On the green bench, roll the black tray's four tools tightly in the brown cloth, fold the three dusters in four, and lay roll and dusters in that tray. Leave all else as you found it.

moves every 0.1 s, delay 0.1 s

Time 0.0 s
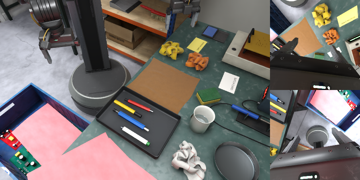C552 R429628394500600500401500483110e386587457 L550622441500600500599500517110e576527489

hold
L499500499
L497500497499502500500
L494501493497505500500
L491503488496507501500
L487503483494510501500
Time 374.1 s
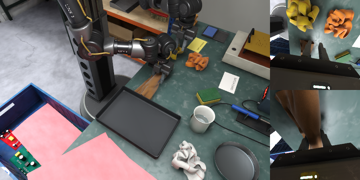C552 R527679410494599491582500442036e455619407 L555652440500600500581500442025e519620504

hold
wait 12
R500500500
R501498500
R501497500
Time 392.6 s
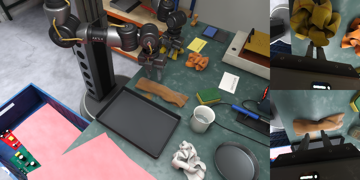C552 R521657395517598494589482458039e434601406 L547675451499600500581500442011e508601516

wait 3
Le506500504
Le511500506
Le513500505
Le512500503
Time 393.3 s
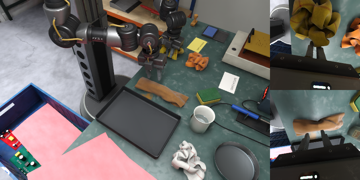C552 R521657395517598494589482458039e434601406 L547675451500600500581500442011e512601518

L500500500e513500501
Le515499500
L500500500500500500500e517498499
L500500500e519498499
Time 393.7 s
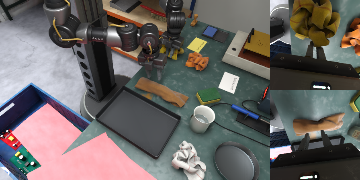C552 R521656395517598494589482458039e434601406 L546675451500600500581500442011e518601519

Le522497497
Le525496497
Le527495496
Le530493496
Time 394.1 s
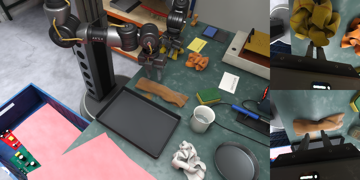C552 R521657395517598494589482458039e434601406 L547674451501600500581499442011e526600518

Le532491495
Le535489495
L500500500e535488494
Le536486492
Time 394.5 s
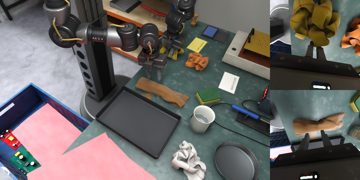C552 R521657395517598494589482458039e434602406 L547674451501600500581499442011e544595516

Le535484491
Le535482489
Le533480487
Le531479485
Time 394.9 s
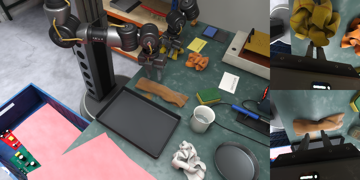C552 R521657395517598494589482458039e434602406 L547675451500600500581500442011e558588512

Le525482486
hold
hold
hold
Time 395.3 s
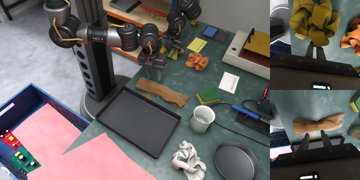C552 R521657395517598494589482458039e434601406 L547674451500600500582500442011e564583508

hold
L500500500
Re501500496
Re503500493
